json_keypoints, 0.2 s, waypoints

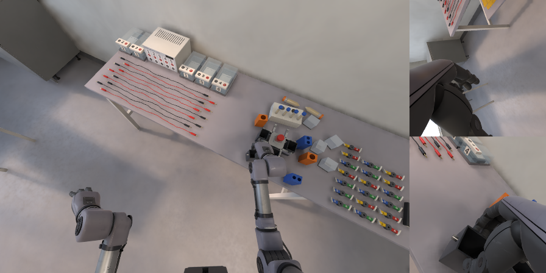R 426 -270 103, 0 0 -100, 100 -7 0, 41, tips 15 19 124, 23 74 125, 5 74 125, -11 40 61, -27 37 56. L 189 449 262, -34 69 -63, -94 -21 27, 96, tips 15 12 123, 26 -105 124, 5 -106 125, -16 -106 122, -40 -102 103. Base. Camera 216 -2 916, 36 -1 -93, -3 -100 0
{"right": {"points": [426.0, -269.9, 223.4, 395.3, -267.8, 103.5, 455.8, -272.2, 103.3], "thumb": [14.7, 18.7, 124.2], "index": [22.9, 74.2, 125.1], "middle": [5.0, 74.4, 125.1], "ring": [-11.4, 40.1, 61.5], "little": [-27.1, 37.5, 55.7]}, "left": {"points": [229.8, 365.6, 337.8, 134.3, 436.3, 277.5, 243.1, 461.0, 245.7], "thumb": [15.0, 12.0, 123.1], "index": [25.9, -105.5, 124.4], "middle": [5.0, -106.2, 125.3], "ring": [-16.1, -106.4, 121.7], "little": [-39.7, -102.0, 103.2]}, "base": [0.0, 0.0, 0.000]}

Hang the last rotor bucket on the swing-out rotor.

{"right": {"points": [429.7, -274.9, 281.8, 406.6, -272.7, 161.9, 452.2, -276.4, 161.7], "thumb": [16.9, 40.7, 119.2], "index": [22.0, 62.7, 122.9], "middle": [5.0, 62.8, 121.5], "ring": [-11.4, 40.1, 59.5], "little": [-27.1, 37.5, 54.4]}, "left": {"points": [230.0, 365.5, 338.1, 134.5, 436.3, 277.8, 243.3, 461.0, 246.0]}, "base": [0.2, -0.1, 0.000]}
